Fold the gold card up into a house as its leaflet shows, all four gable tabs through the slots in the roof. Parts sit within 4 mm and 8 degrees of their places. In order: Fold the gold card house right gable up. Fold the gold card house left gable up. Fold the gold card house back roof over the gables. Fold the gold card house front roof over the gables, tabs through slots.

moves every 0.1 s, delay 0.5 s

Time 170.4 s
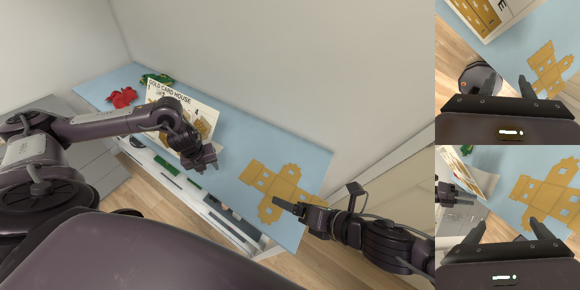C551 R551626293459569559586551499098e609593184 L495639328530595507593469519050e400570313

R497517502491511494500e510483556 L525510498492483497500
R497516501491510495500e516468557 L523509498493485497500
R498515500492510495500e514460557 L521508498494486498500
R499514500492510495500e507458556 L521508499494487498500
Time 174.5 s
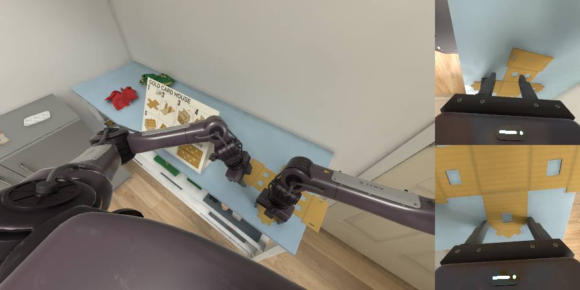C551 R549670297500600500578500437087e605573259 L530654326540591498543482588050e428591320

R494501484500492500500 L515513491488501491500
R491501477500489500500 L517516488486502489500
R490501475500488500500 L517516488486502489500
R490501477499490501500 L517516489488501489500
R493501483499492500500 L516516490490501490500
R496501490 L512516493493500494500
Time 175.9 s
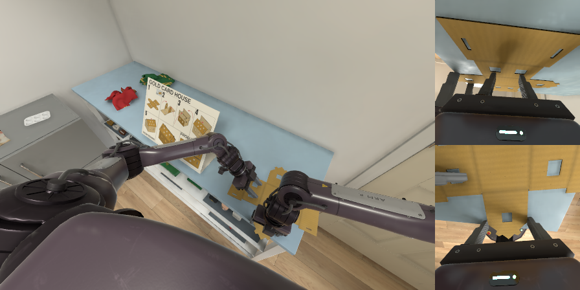C551 R543669285500600500590500456087e606573258 L543667319561574470544500590050e433601314

R509485517e500482503
R509488519e501488501
R509491518e500492501
R506496512
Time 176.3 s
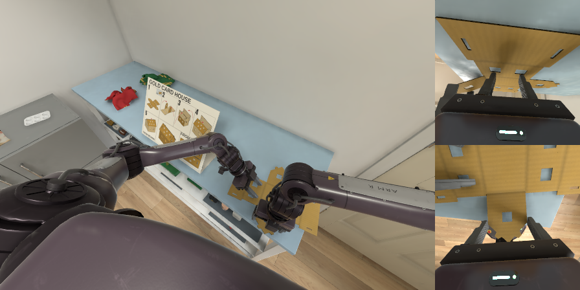C551 R544661287500600499590500456087e607566260 L543667319561574470544500590050e433601315

hold
hold
hold
R500501501501500500511
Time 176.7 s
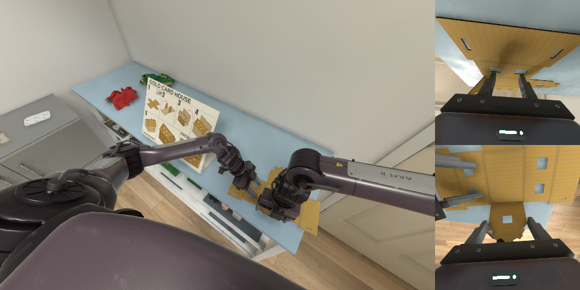C551 R547655293500600499590500456087e607558261 L543667320561574470544500590050e433601315

hold
hold
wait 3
R499504495503500499500
R496511489508500496500
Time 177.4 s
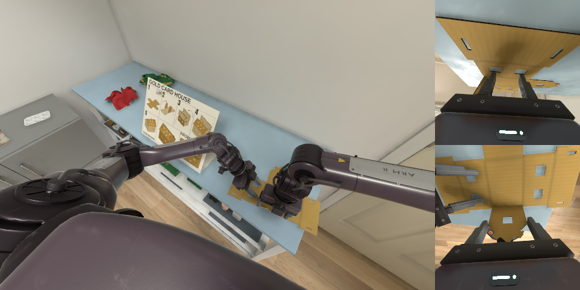C551 R549654296500600499590500456087e607557261 L543667320561574470544500590050e433601315

R493516483512501494500
R491519480515501493500
R491519476515501492500
R490516472514501493500
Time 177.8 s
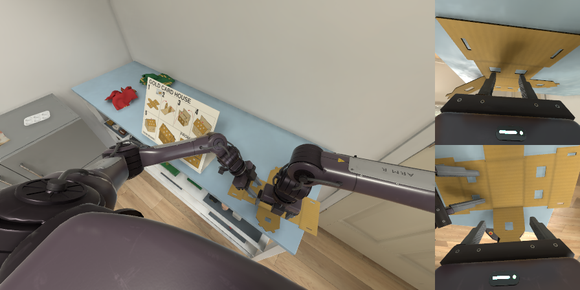C551 R548654296500600500590500456098e607557261 L543667319561574470544500590050e433601314

R491510471510501496500
R495504472505500498500
R504500478
R515498488
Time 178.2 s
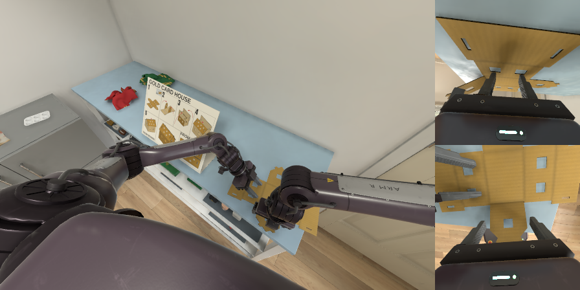C551 R546661290509598516589500455098e605562263 L543667319561574470544500590050e433601315

R519493500
R515484510
R510478516e512477494
R510477519e511476494
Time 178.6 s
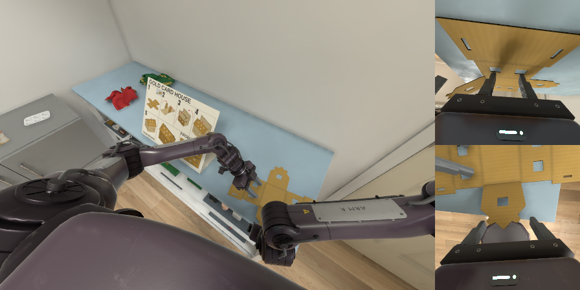C551 R542666278516594530589500454098e598570267 L543667319561574470544500590050e433601315

R511478522e511478492
R513481524
R514486526
R514492527
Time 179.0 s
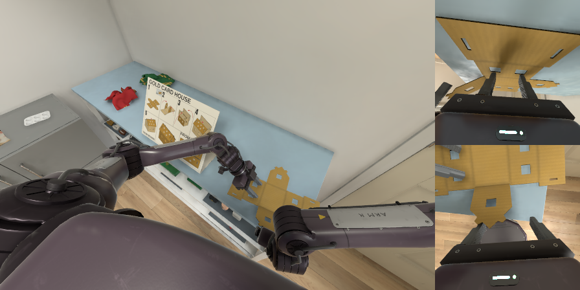C551 R548662277516594531589500454098e604566263 L543667320561574470544500590050e433601315

R514498528
R514503529
R514509527
R513515524
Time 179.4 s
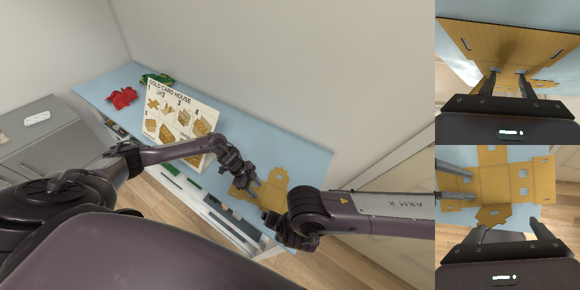C551 R553653286516594530589500454098e609556259 L543668319561574470544500590050e433601315

R512520521
R510524518e495510504
R507524514e495510505
R505521508e496511503
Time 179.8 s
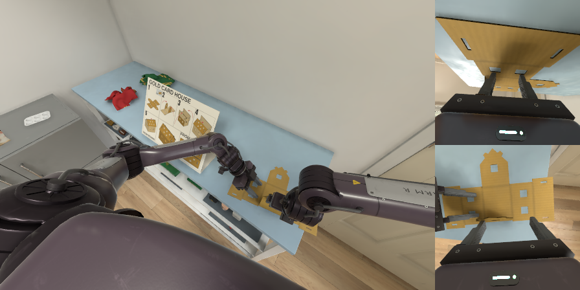C551 R559652299516594530589499454098e611554256 L543667319561574470544500590050e433601315

R503514504e498507502
R501506501
hold
hold
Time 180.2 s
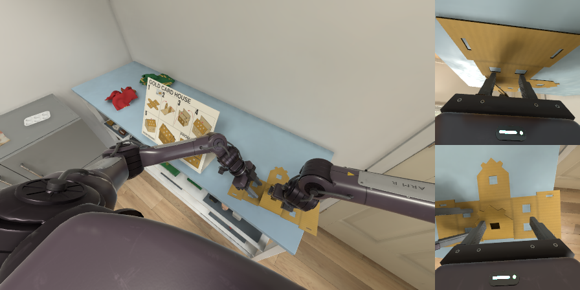C551 R564660309516594530589499454098e610558257 L543668319561574470544500590050e433601315

hold
hold
hold
hold
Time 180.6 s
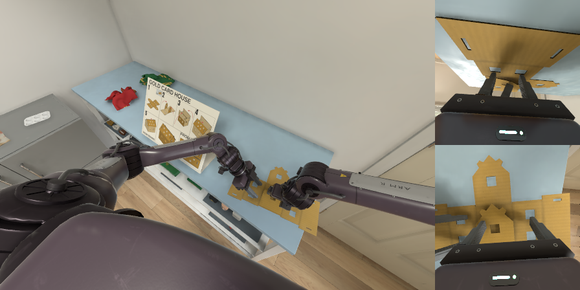C551 R566666312515594530589500454097e609561258 L543668320561574470544500590050e433601315

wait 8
R500496498
R498485494
R494474488
R491470480
R488473474
R486480469
R484483472
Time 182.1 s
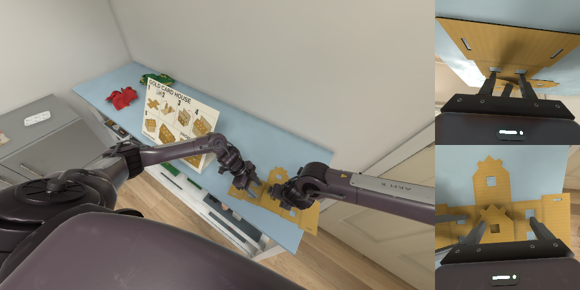C551 R566666311515594530589500454098e610560257 L543667319561574470544500590050e433601315

R482484479e490489512
R483484490499500500500e485480517
R487484500e486478514
R494487512498500501500
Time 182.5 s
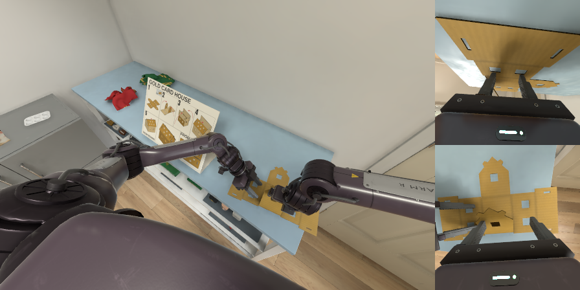C551 R561654303516594531589500454098e611555256 L543667319561574470544500590050e433601315

R503491527
R511497537497500502500
R516503541494500503500
R519508542493500504500
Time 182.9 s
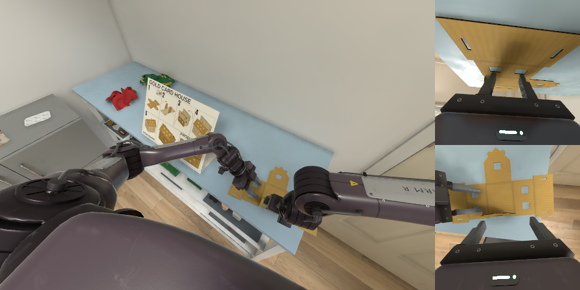C551 R554647295516594531589500454098e608550260 L543668319561574470544500590050e433601315

R520512541492500504500
R520514540492500504500
R520514539492500505500
R519518536492500505500
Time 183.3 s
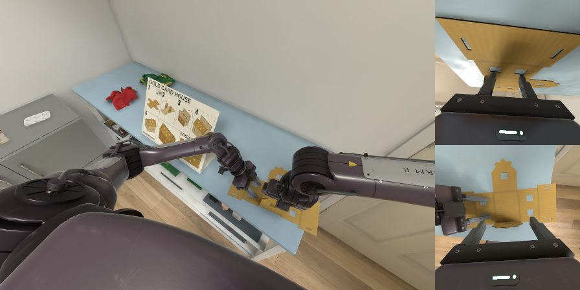C551 R555643306514595527589500454098e606546261 L543667319561574470544500590050e433601315

R516526530492500504500
R512532522493500503500
R507535512495500502500
R504531505498500502500
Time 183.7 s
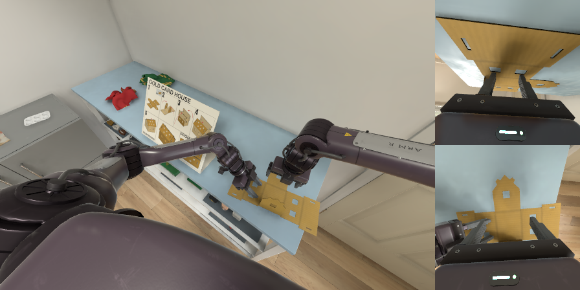C551 R563648324508599515589499454098e603549264 L543667319561574470544500590050e433601314

R502524501
R502514499
hold
R501502499
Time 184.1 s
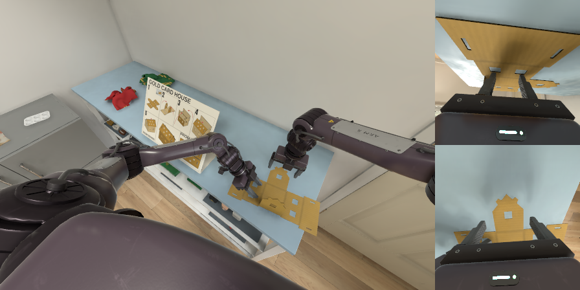C551 R570659337502600502589499454098e592557273 L543667319561574470544500590050e433601314

hold
hold
R501502499500500500497
hold
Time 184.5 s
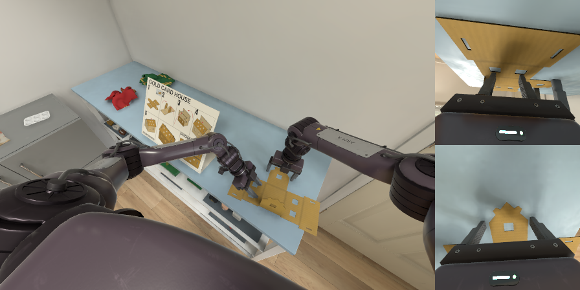C551 R571669339500600500589500455097e587564275 L543667319561574470544500590050e433601314

hold
R501502498500501500497
hold
R501502498500500500497
hold
R500502498500500500497
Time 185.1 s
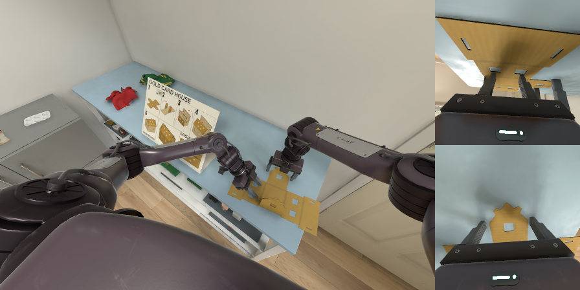C551 R571669339500600500589500455095e587565276 L543667319561574470544500590050e433601315

hold
R500502498500500500497
hold
hold
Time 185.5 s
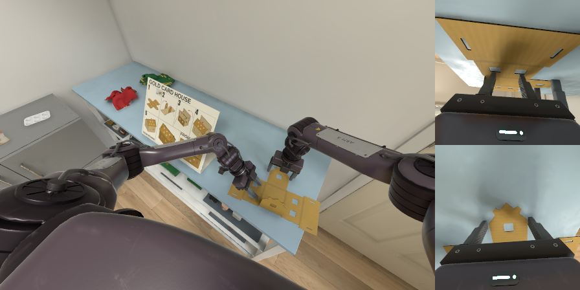C551 R571669339500600500589500454089e587565276 L543667319561574470544500590050e433601314

R500500498
R500495498
R500488497
R499483495
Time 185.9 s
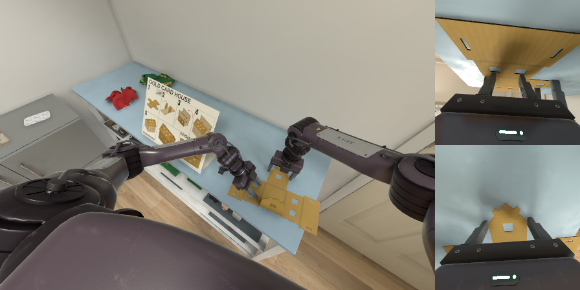C551 R571669339500600500589500454087e587564276 L543667319561574470544500590050e433601314

R497481492
R496480489
R494481486
R493483483
R492487481
R491491481
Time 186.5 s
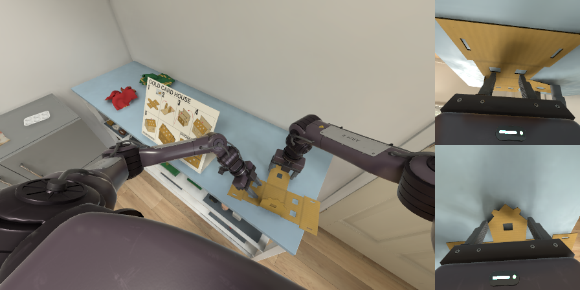C551 R571665338500600500589500454087e589562274 L543667319561574470544500590050e433601314

R493495485
R497499492
R499501497
hold
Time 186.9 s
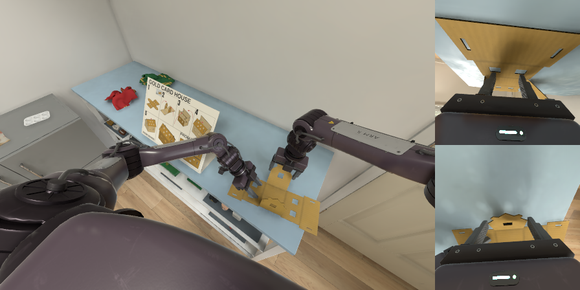C551 R569658334501600501589500454087e595556271 L543667319561574470544500590050e433601314

hold
R500501499499500500511
hold
hold
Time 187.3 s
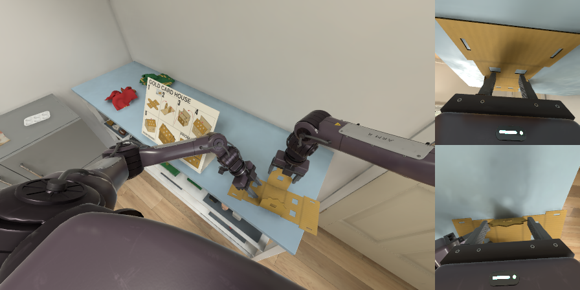C551 R566654328500600501589500454087e598555269 L543667319561574470544500590050e433601314

hold
hold
hold
R503504504502500499500
R508512514505500498500
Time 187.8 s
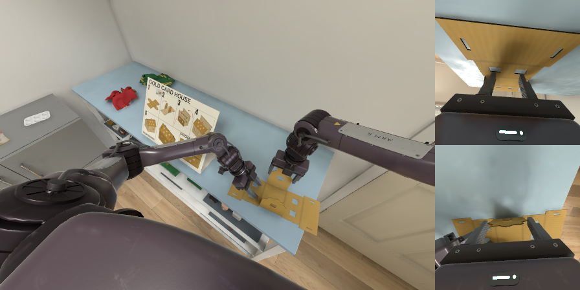C551 R566654328500600500589500454087e598555269 L543667319561574470544500590050e433601314

R512519523509500497500
R516523530511500495500
R518521532510500495500
R520514532508500496500
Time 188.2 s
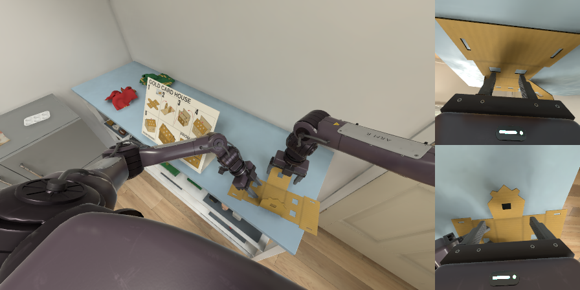C551 R566654328501600500589499454098e598555269 L543667319561574470544500590050e433601314

R521507526505500498500
R521503515
R518498502
R514494490
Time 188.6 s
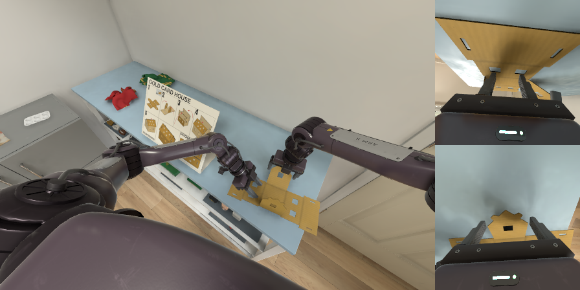C551 R571663339507599512589500454098e595559271 L543667319561574470544500590050e433601314

R506488482500500500500e515487492
R497482479497500501500e511484494
R491478477494500503500
R488479474492500504500
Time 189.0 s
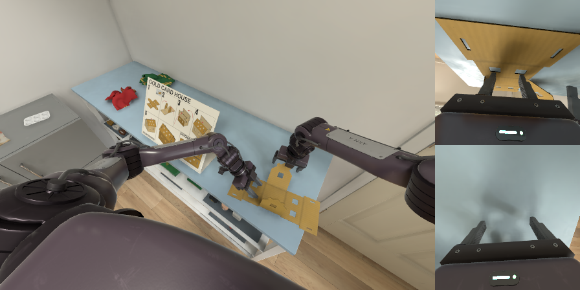C551 R579666348509598518589500455098e591563273 L543667319561573470544500590050e433601314

R486482472491500505500
R487485471491500505500
R486488470492499503500
R486492470495499502500
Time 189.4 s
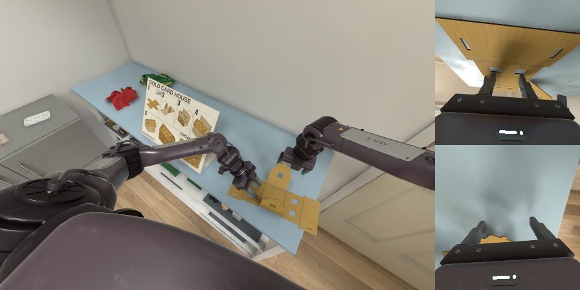C551 R581660342508598515589500454098e597558269 L543668319561574470544500590050e433601314

R486497470498500501500
R487503470
R487510471
R488516473
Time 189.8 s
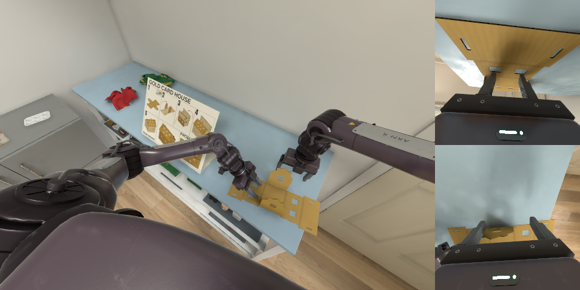C551 R575653329501600503589500454098e601553266 L543668319561574470544500590050e433601314

R490520477
R492524481
R494525486e498512501
R496522491e496510503
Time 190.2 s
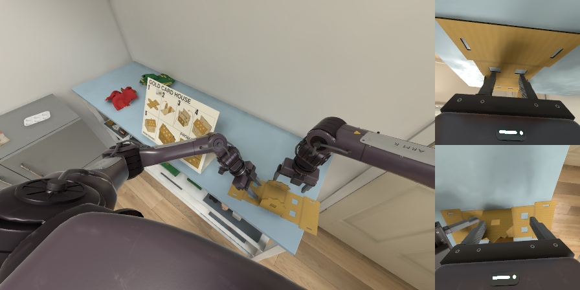C551 R568652317500600500589500455098e606553262 L543668319561574470544500590050e433601314

R498514496
R499506498
hold
hold
